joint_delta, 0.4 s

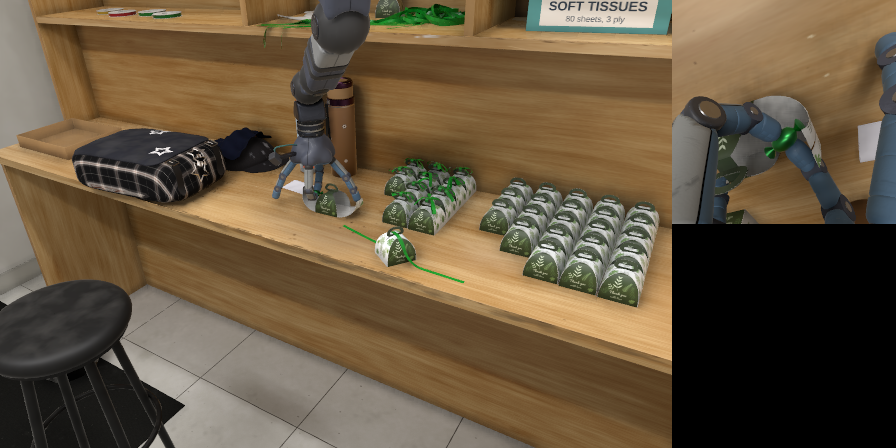R joints -142 10 54 -1 -65 30, -252 193 24, 0 -1 -100, -39 92 -1, 12, tips 0 -14 132, 94 0 143, 0 13 131, -95 0 143. Torso joints 572. Base. Camera 418 -697 547, -50 72 -47, 84 55 -5

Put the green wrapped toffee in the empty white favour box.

R498517445501539501501t500499500i500500500m500501499r500500500
